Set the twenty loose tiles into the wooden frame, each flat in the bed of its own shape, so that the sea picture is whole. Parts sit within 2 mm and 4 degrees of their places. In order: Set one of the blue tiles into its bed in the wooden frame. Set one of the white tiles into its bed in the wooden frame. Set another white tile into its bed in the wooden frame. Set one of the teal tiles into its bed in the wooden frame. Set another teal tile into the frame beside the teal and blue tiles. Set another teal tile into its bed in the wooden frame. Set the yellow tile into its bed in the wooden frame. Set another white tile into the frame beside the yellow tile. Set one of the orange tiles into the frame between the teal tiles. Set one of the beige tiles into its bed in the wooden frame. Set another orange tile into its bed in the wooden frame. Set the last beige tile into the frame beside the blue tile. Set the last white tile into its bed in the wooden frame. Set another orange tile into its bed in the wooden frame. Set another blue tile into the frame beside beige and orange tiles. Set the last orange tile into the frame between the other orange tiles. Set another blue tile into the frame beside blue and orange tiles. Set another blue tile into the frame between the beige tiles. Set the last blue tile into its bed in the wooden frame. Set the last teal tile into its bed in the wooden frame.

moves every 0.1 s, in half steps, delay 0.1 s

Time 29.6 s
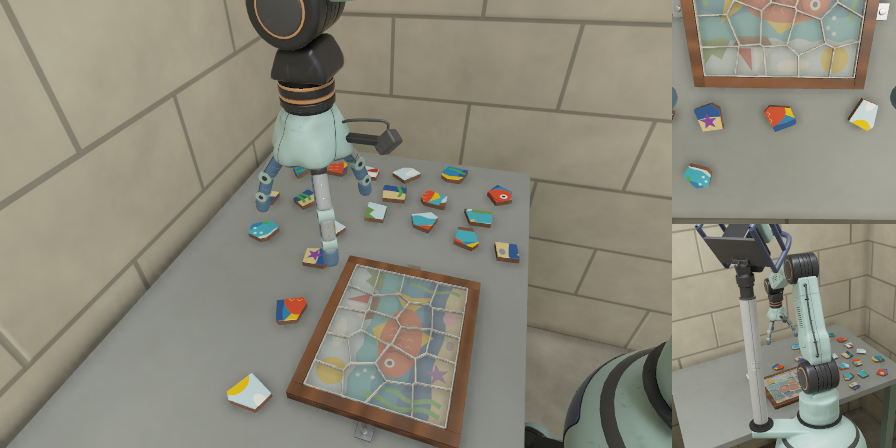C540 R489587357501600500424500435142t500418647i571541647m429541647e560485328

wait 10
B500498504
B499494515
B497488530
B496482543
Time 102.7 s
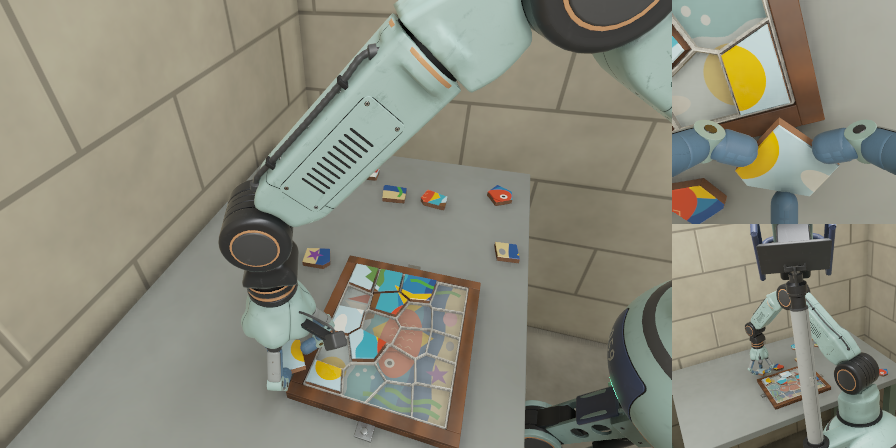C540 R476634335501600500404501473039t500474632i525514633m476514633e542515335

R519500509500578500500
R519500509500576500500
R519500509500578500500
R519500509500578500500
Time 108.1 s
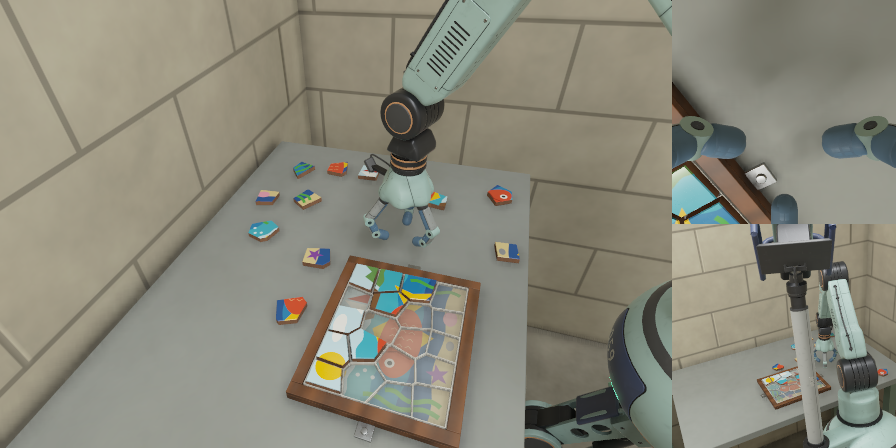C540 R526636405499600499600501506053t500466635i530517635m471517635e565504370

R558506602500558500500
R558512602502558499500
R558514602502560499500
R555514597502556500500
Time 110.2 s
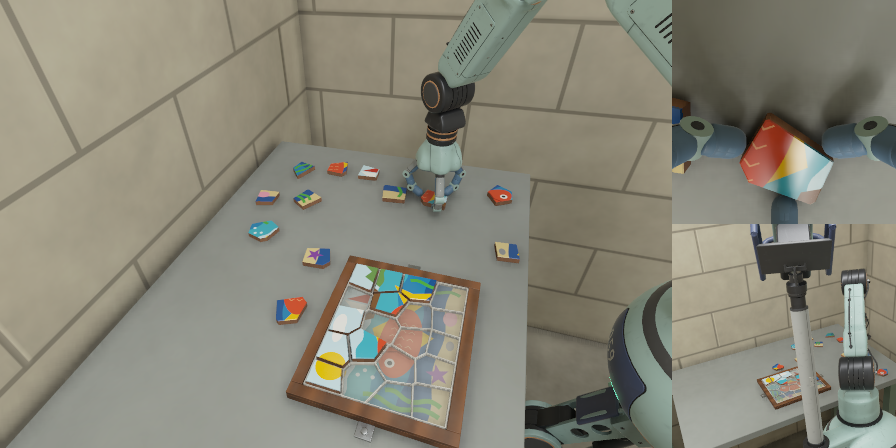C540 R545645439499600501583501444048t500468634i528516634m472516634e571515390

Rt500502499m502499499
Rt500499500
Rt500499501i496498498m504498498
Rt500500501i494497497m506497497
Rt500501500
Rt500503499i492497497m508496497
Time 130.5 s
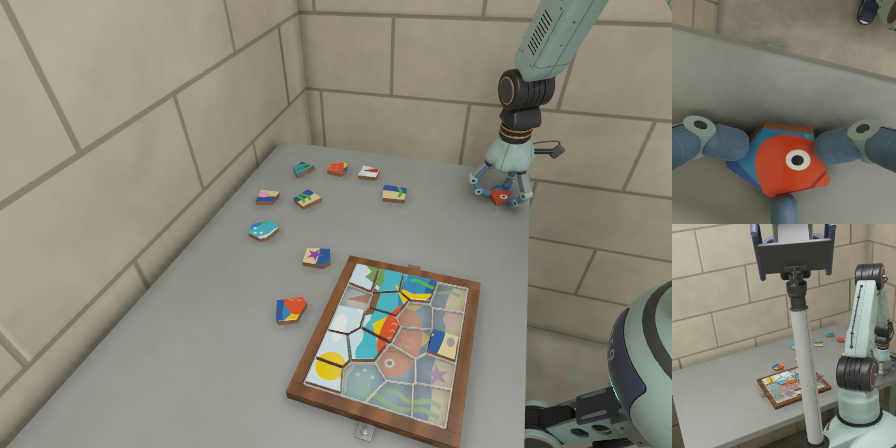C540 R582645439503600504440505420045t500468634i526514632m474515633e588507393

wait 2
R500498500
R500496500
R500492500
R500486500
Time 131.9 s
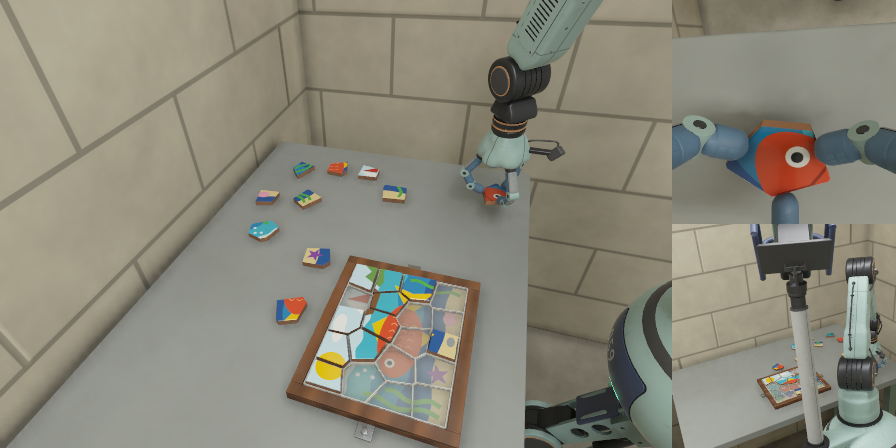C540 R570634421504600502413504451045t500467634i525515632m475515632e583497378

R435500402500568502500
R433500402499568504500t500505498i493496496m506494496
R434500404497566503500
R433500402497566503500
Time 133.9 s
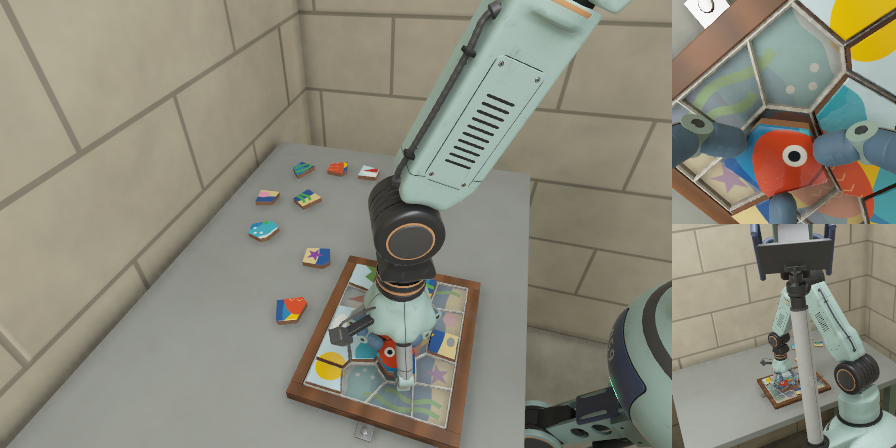C540 R513636336501600500495500600045t500466635i524514631m475514632e558499337

hold
R501506502493502503500t500507497i495495498m505495497
R503512507489504504500
R500514508
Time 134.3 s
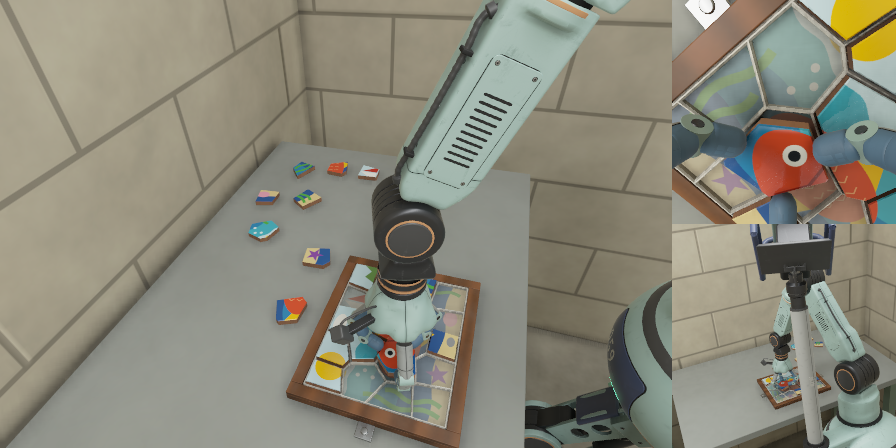C540 R513637336499600495497505600045t500466635i524514632m475514632e557499338

R499514504496502501500
R500514500
R500512500
R500508500
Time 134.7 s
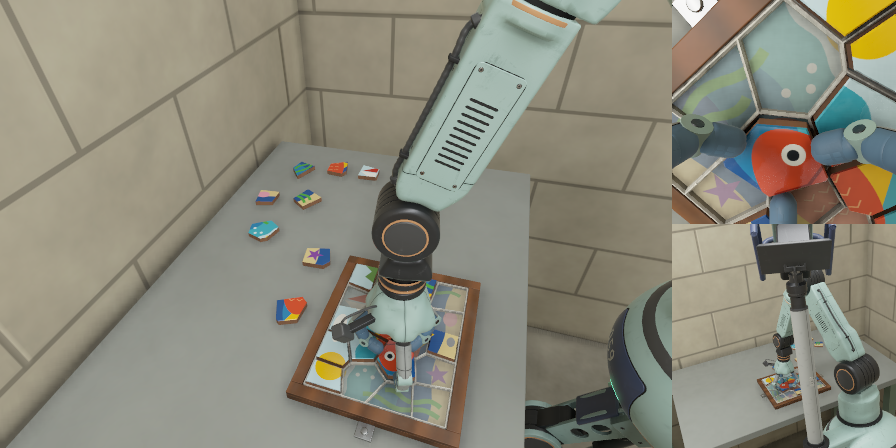C540 R513640337499600494498506600045t500466635i524513632m475514632e556501339

R500504500t500505498i496498498m504495498
Rt500502499i499499499m501498499
Rt500499501i501501500m499501500
R500498498t500496504i503502500m497502502
R500496498t500495505i504502501m496502503
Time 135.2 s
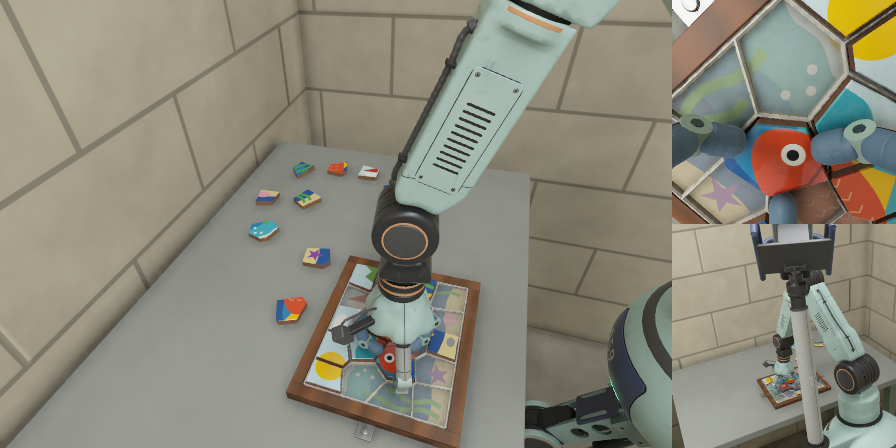C540 R513641337499600494498506600045t500465636i525513632m475514631e555502339

R500496500t500499501i505503504m496503504
R500496500i504503504m497502503
hold
Rt500502498i502502502m499501501
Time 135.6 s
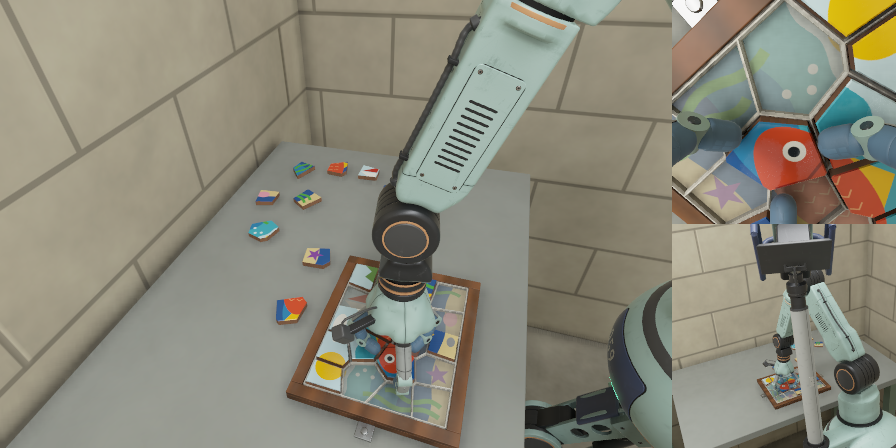C540 R513640337498600494498506600054t500463638i529516635m470517635e556501339

Rt500501499i502502502
hold
R500500502i502503502
R500494502
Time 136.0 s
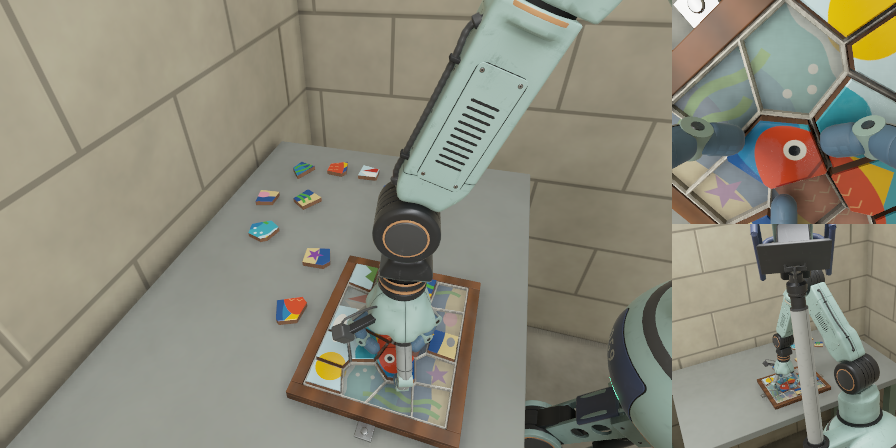C540 R513640337498600494498506600054t500465637i530516636m470517636e556501339

R501488502t500498502i505504505m498501503
R503482515500508500500t500499502i503502503
R504478536500518500500i501500502
R506482571502532500500i499499500
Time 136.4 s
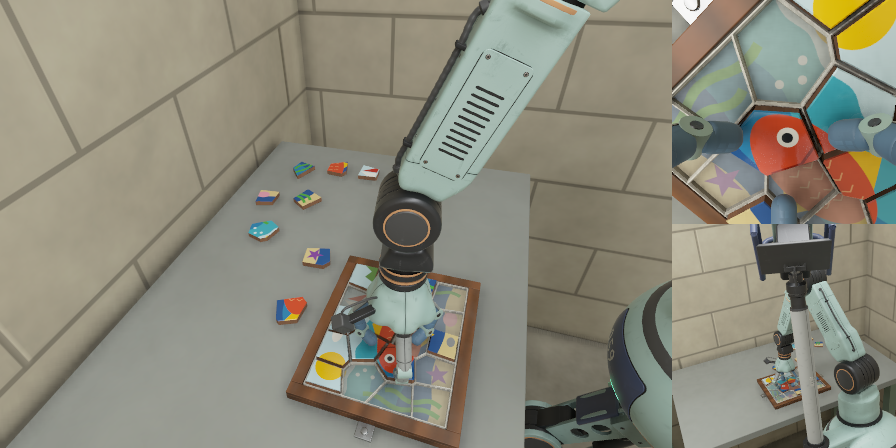C540 R514636340498600494504506600059t500463639i534520640m468519639e559498341

R509488601502548499500
R512494614502554499500t500499500
R512498614502554499500
R512500614502554499500
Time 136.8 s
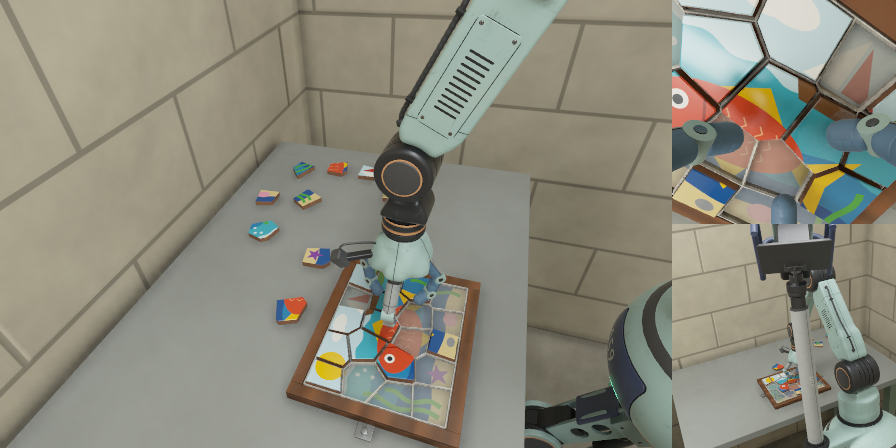C540 R516634364497600496541505591059t500463639i533519640m468519639e562498351

R512500614502554499500
R512500616502556499500
R512500614502554499500
R510500613502554499500
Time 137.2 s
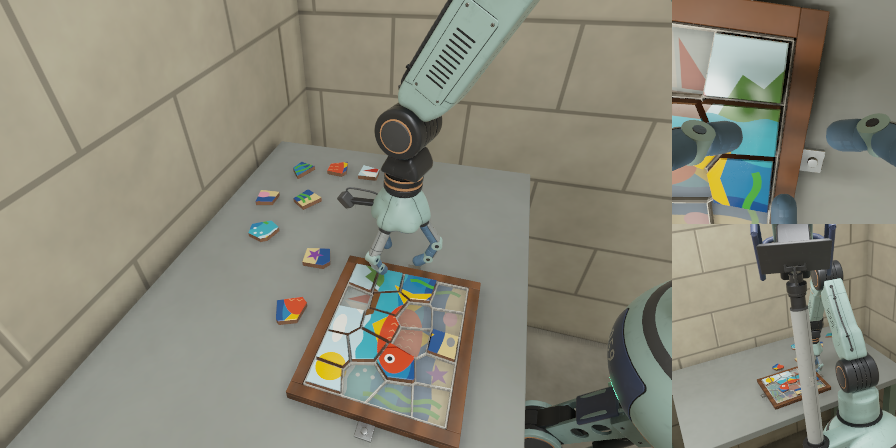C540 R518634389496600498575504566059t500463639i533519640m468519639e563501362

R510502613503554497500
R512502614503554497500
R513502612500554498500
R512506614500554498500
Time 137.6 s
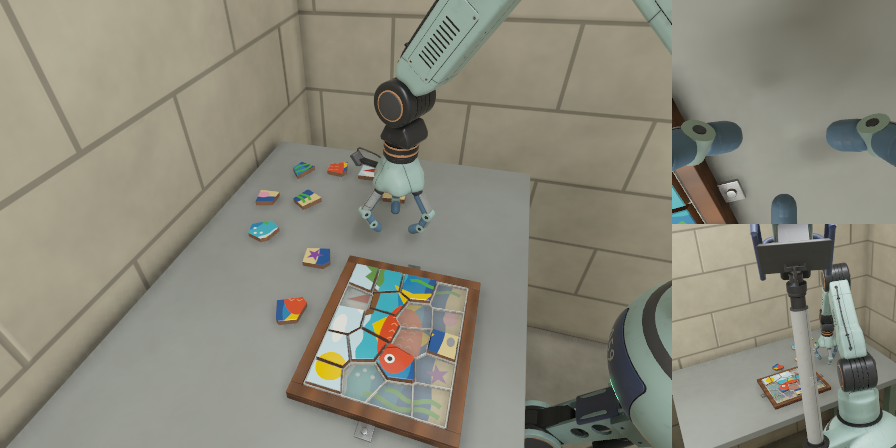C540 R521635414498600499595502530059t500463639i533519640m468519639e563507374

R510510615502554499500
R510514615502554499500
R510514607500552498500
R509512582500540498500
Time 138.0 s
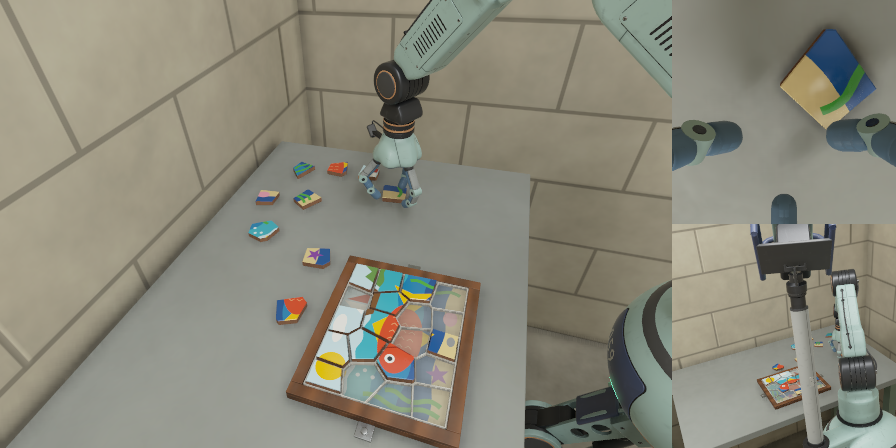C540 R523637438500600499599500490059t500463639i533519640m468519639e564518387

R506510551502524500500
R501504521502510500500
hold
R500500500
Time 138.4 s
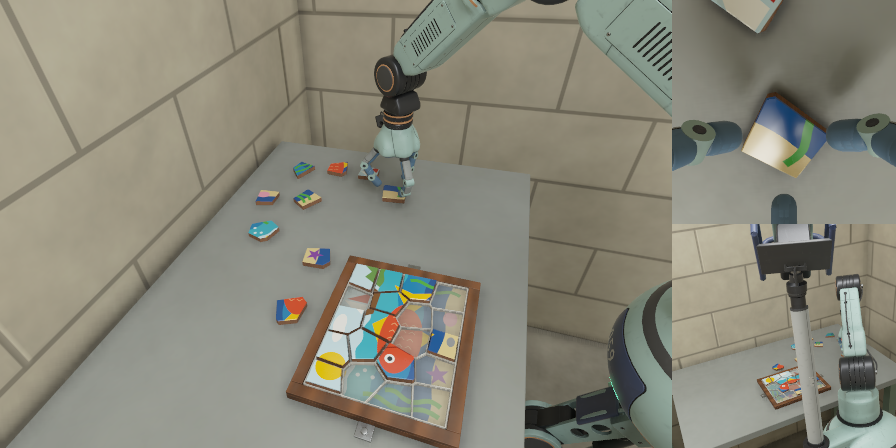C540 R524638445500600499598500479059t500463639i533519640m468519639e564522391

hold
R500502500
R500510500500502500500
R500520500500504500500
R500526500500504500500
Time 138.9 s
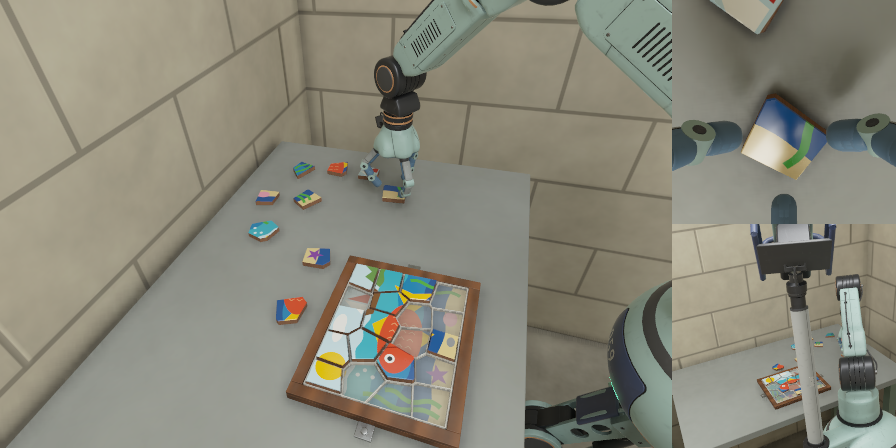C540 R524640445500600500598500478059t500463639i533519640m468519639e564523391

R500524500
R500518500
R500512500
hold
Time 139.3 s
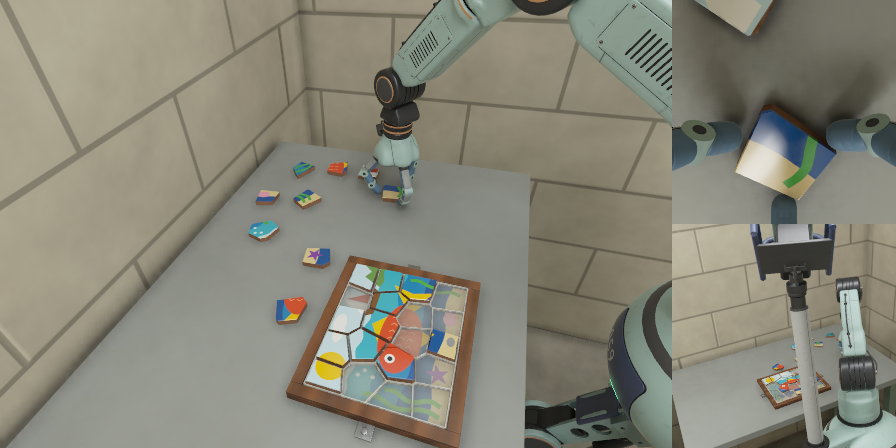C540 R524644445500600500597500477059t500463639i533519640m468519639e563525392

R500502500
Rt500502498i497498495m503498495
R498502500t500504498i499499500m501499500
R498502500t500504499i495497499m505497499
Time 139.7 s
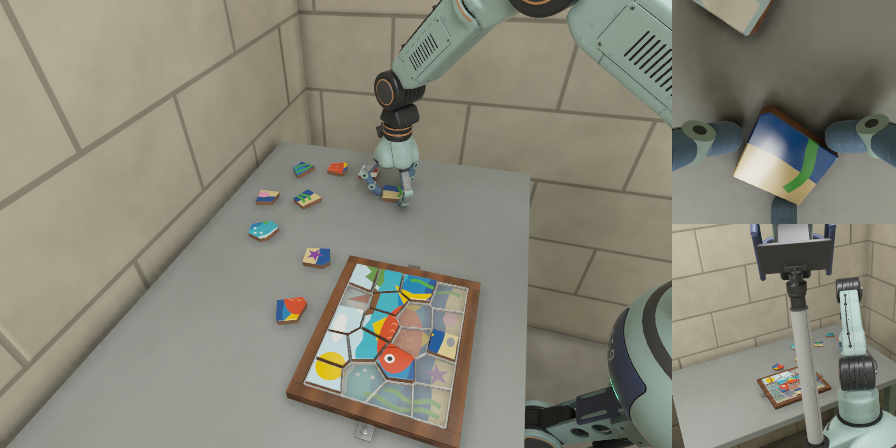C540 R524645445500600500597500477055t500464637i531518637m470517637e563525392

Rt500507498i492495498m508496498
Rt500507498i489494496m511494496
hold
hold
hold
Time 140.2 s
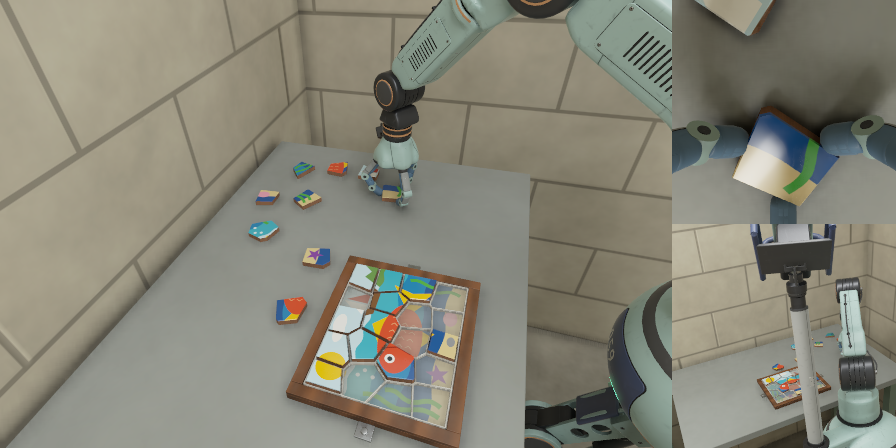C540 R524645445500600500597500477050t500467637i530516638m472516637e563526392

hold
hold
R500498500
R500494500
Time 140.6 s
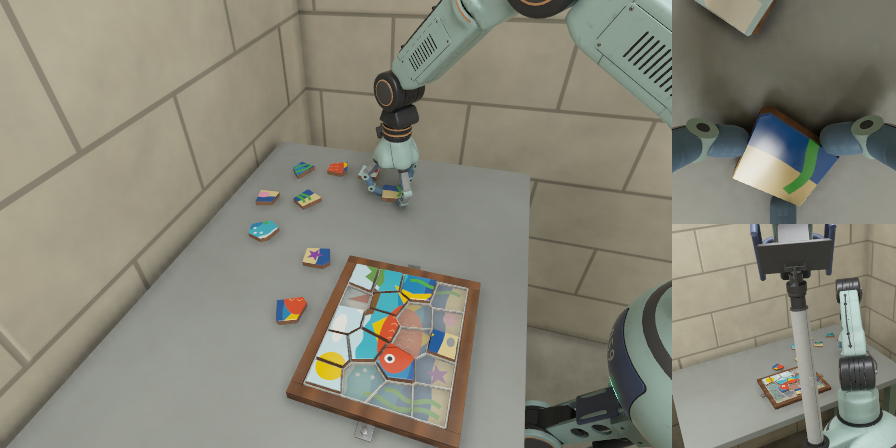C540 R524645445500600500597500477050t500467637i529516638m472516637e563525392

R500490500
R502488500
R502484500
R500476498
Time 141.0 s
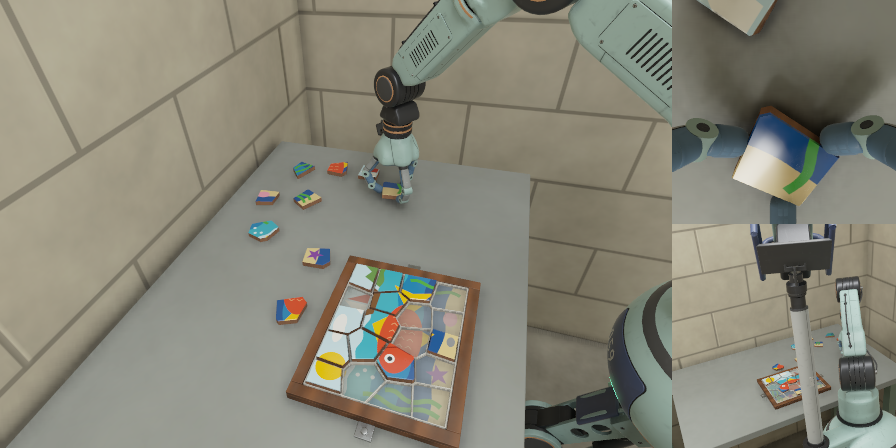C540 R524642445500600500597500477050t500467637i529516638m472516637e563524392

R502470484500494500500
R506468465500482500500
R514474433500464500500
R518482406500450500500
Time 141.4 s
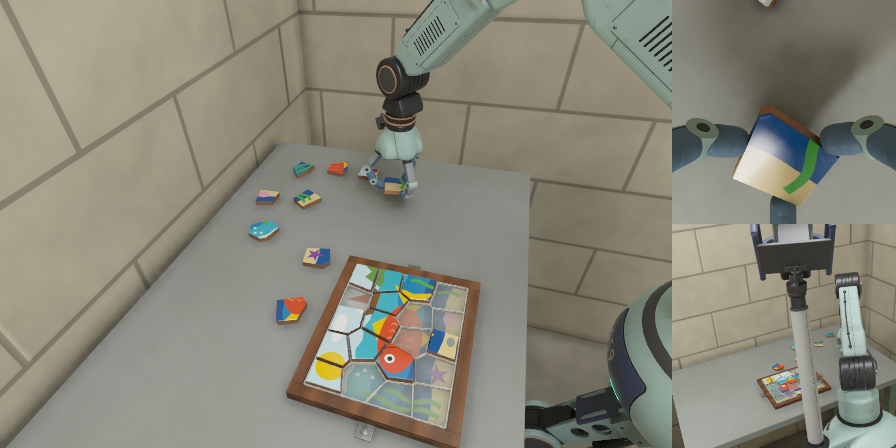C540 R526636437500600500600500491050t500467637i529516638m472516637e565516386

R519490394500444500500
R519496394499444498500
R521500394499444498500
R521500394498442500500
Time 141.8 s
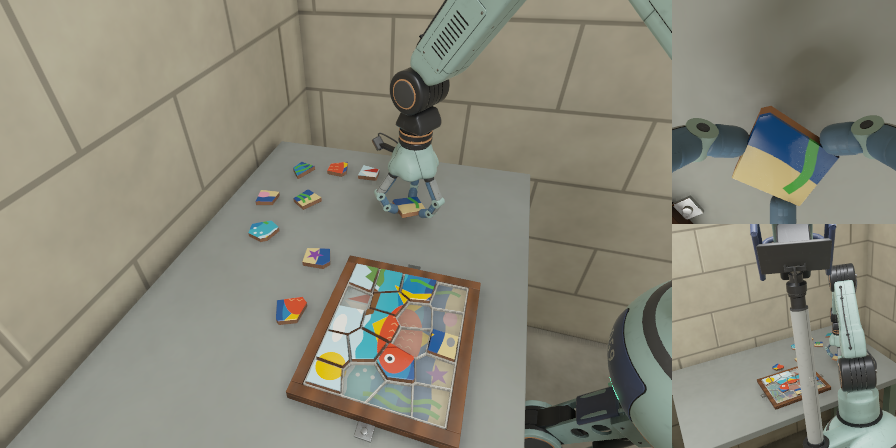C540 R530635414500600500594500533050t500467637i529516638m472516637e567504374

R521500394498444500500
R522502392498444500500
R520502392500444500500
R519504394500444500500
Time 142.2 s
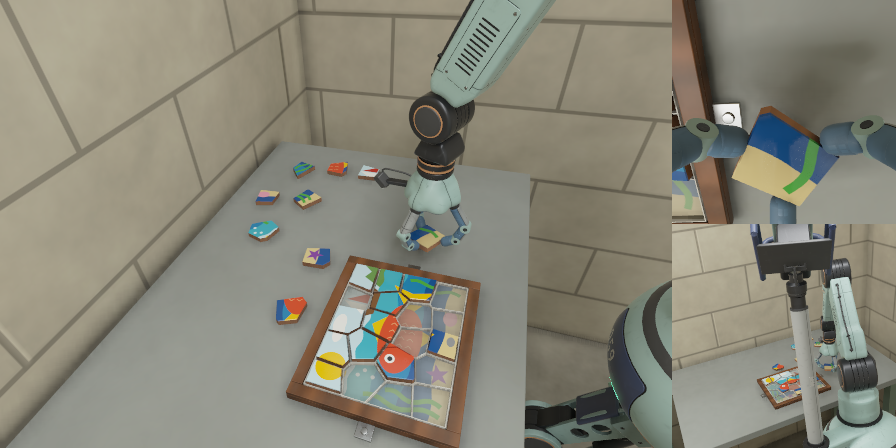C540 R534635393500600500575500566050t500467637i529516638m472516637e568499365

R522506392499442498500
R520506400499446498500
R514504423498460500500
R509504453498476500500
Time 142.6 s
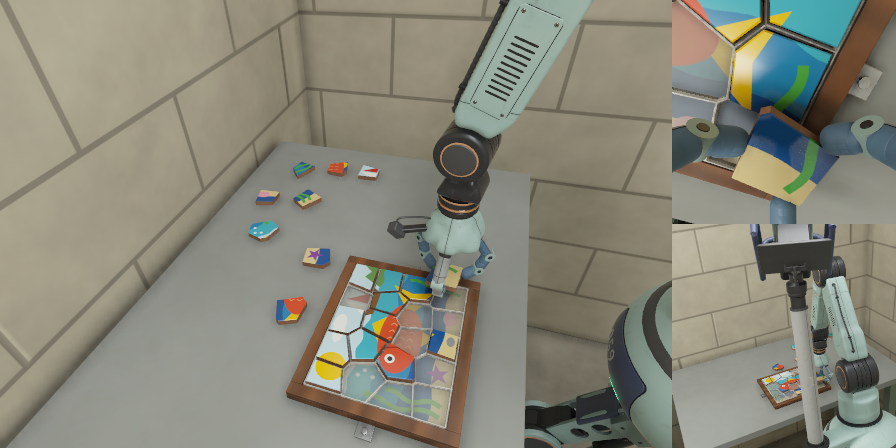C540 R539637369500600501539499592050t500467637i529516638m472516637e569494353

R503502478498490500500
hold
hold
hold
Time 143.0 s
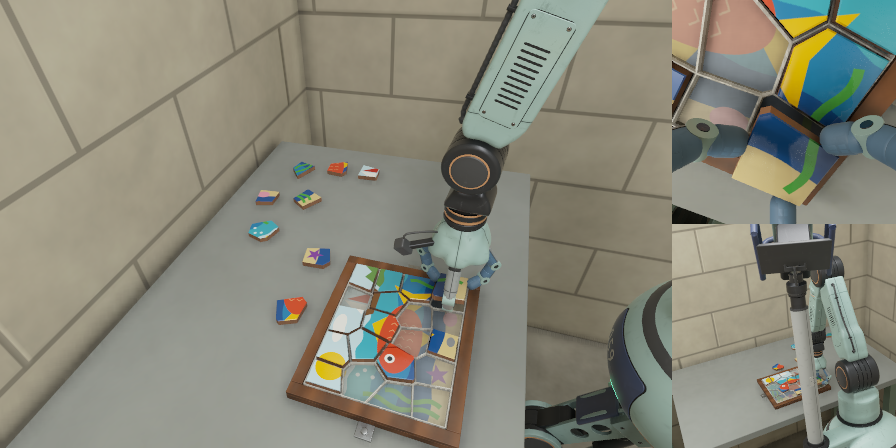C540 R539637366501600500535500594050t500467637i529516638m472516637e569494352

R502504500500500500500
R502506500500498500500
R500508502t500506497m509497497
R498508501
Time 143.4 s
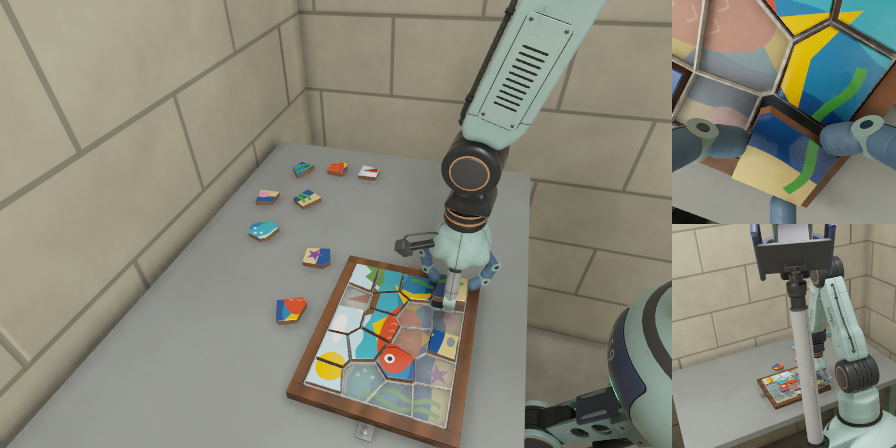C540 R540638367501600500534500594050t500468637i529516638m472516637e568495353

R500508500
R500506500
R500504500
R500502500t500504499i492497498m506497498
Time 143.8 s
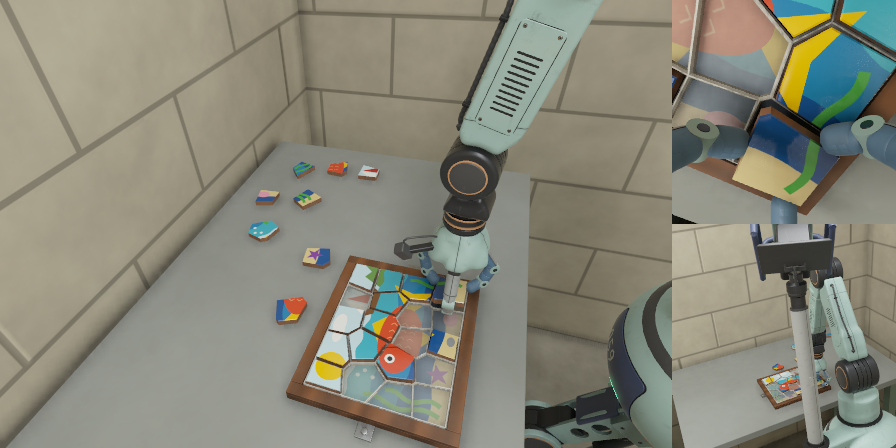C540 R540639367501600500534500594050t500468636i529516637m472516637e566495353

Rt500501500i497499500m502499500
R500500500t500499502i501501502m499501502
Rt500498503i503501504m498502504
R500498500
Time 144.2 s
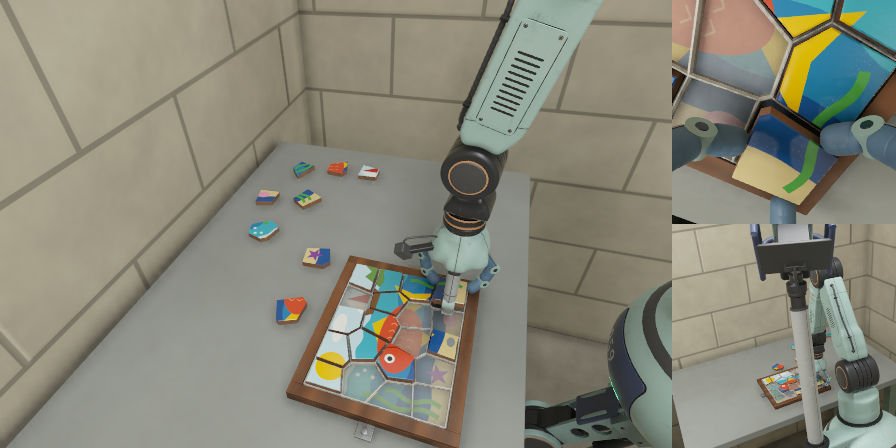C540 R540639367500600500534500594053t500466638i530517638m469517639e567495353

hold
R500500500
Ri503502503
Ri504502503
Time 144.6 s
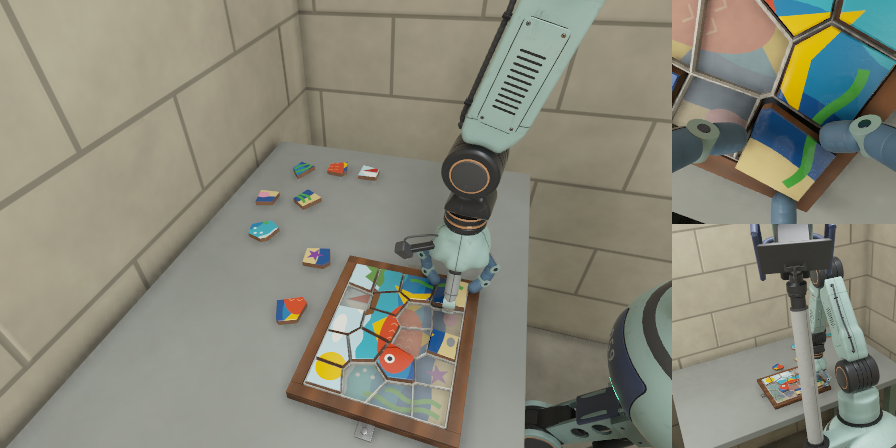C540 R540639367500600500534500594054t500466640i530516640m468518641e567495353

Ri504503503
hold
Rt500499500i505503502
R498500501i506504502
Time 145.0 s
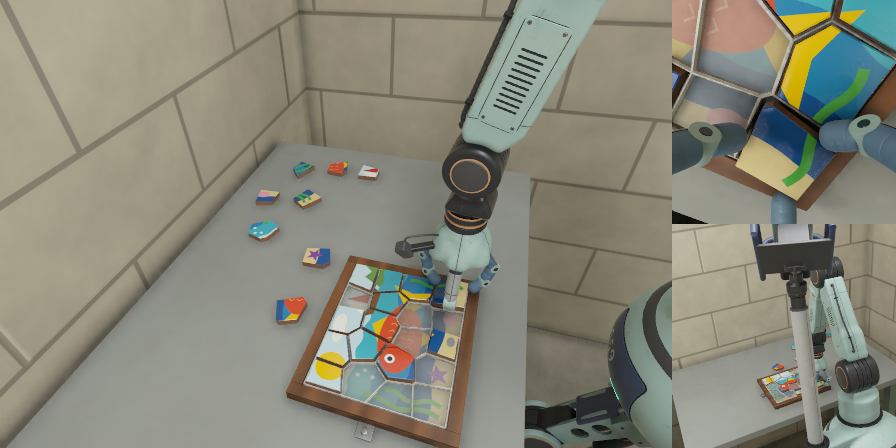C540 R540639367500600500534500594054t500465640i530516641m469518641e567495353

Rt500497503i509505505m499500502
R498500501t500498503i509506506
Ri510506506
Ri511507505
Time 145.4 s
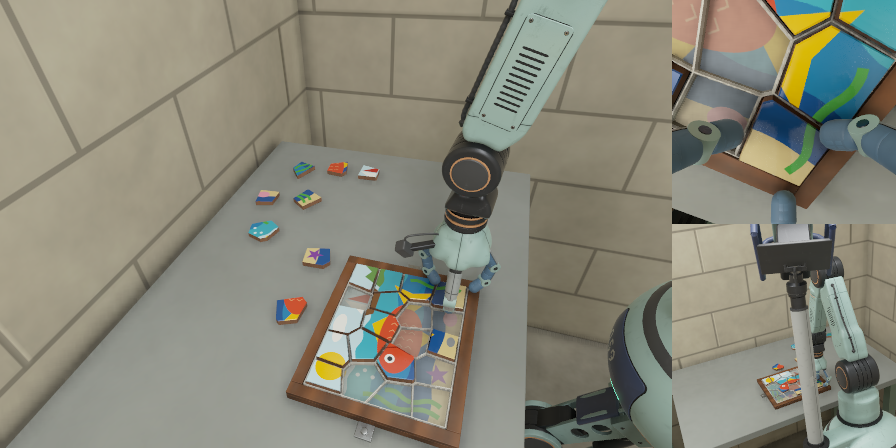C540 R540638366500600500534500594057t500463643i530517644m468518643e568494352

Ri512507504
Ri513508504
Ri514508503
Ri515509503
hold
Ri516510503
R497498503i517510503
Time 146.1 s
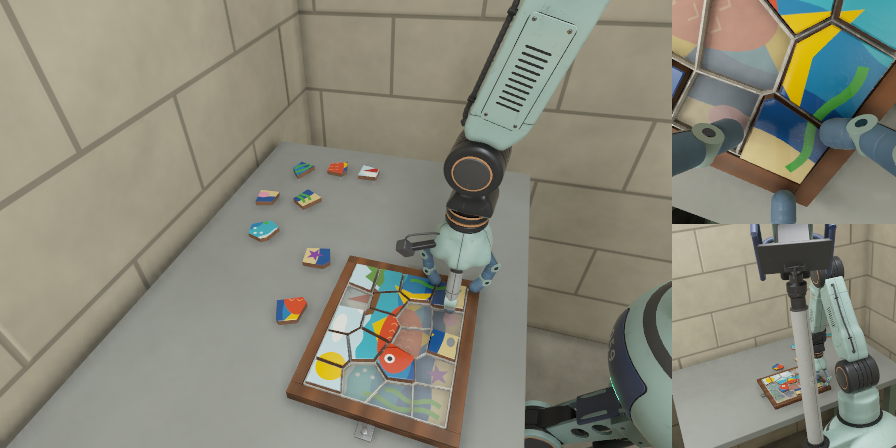C540 R540638366500600500534500594057t500463643i530517644m468518643e568494352

R497492505t500499498i509506497m501500494
R494486517498498500500t500501495i496498492
R490480535498496500500t500502494m501500494
R482480566500490500500t500503495i492496494m502499495
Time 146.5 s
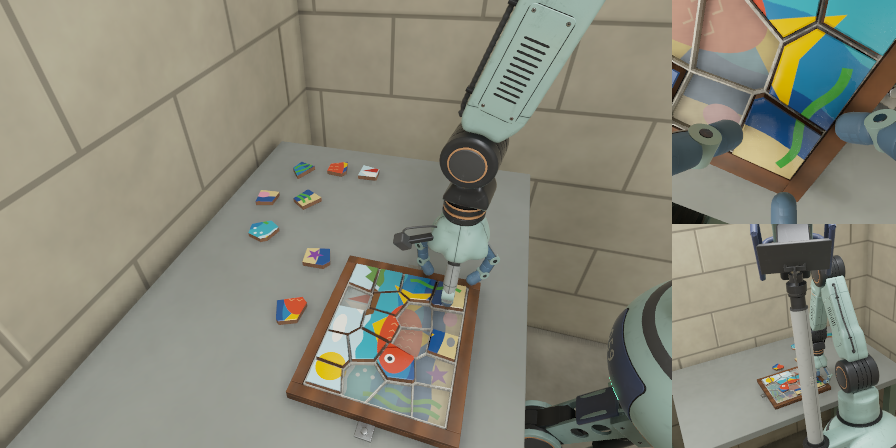C540 R539635369500600500533500594061t500463640i536521641m469518638e570493352

R474488592500486500500t500502497i494497495
R468494608500486500500i496498496
R470498610500486500500t500501498
R470500608500486500500t500501501i498499499m502499499
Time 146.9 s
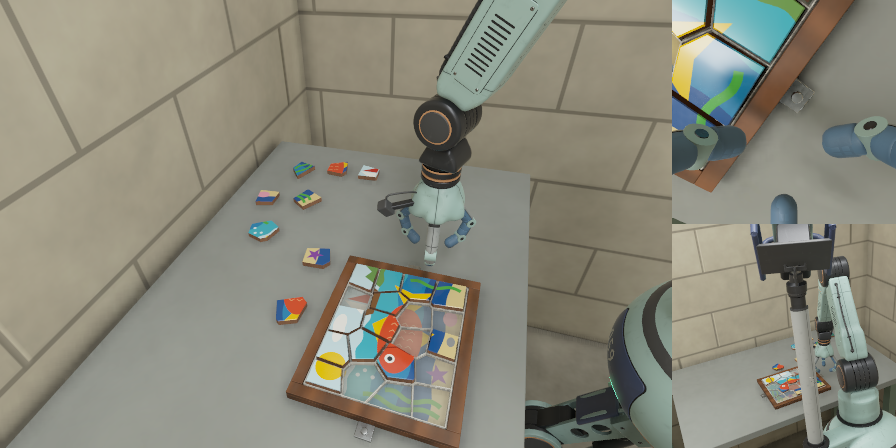C540 R532633392500600499523501597052t500466635i529517635m471517634e569497363

R471502606500486500500t500502502i495497498m505497498
R470502608502484500500t500500499i500500499m499500500
R470500608502484500500t500500498i501500500m498501501
R471500606500486500500
